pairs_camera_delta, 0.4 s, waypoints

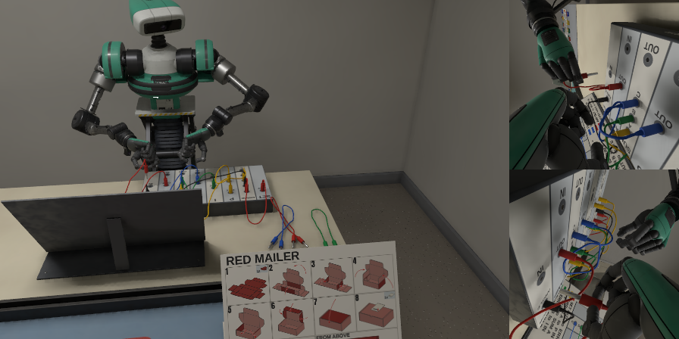R -401 -1 1638, 16 78 -61, 99 -11 12, 2, tips 18 34 106, 18 57 108, 7 45 62, -10 43 56, -22 42 51. L -236 -24 1655, -4 94 -35, 100 3 -3, 14, tips 17 -26 107, 17 -67 108, 6 -43 74, -10 -40 66, -21 -39 60. Base. Camera 924, 0 -88 -48

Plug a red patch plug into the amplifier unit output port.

R: position x=+5 y=+15 z=+10 rotation rx=-3.9 ry=+1.8 rz=-0.3 grip=-2 thumb thumb_x=+0 thumb_y=+4 thumb_z=-2 index index_x=+1 index_y=-5 index_z=-3 middle middle_x=+0 middle_y=+0 middle_z=+0 ring ring_x=+0 ring_y=+0 ring_z=+0 little little_x=+0 little_y=+0 little_z=+0 | L: position x=+3 y=+2 z=-1 rotation rx=+0.1 ry=+0.1 rz=-0.2 thumb thumb_x=+0 thumb_y=+0 thumb_z=+0 index index_x=+0 index_y=+0 index_z=+0 middle middle_x=+0 middle_y=+0 middle_z=-1 ring ring_x=+0 ring_y=+1 ring_z=+0 little little_x=+0 little_y=+0 little_z=+0 | base forward=+0 left=+0 turn_left=+0.0
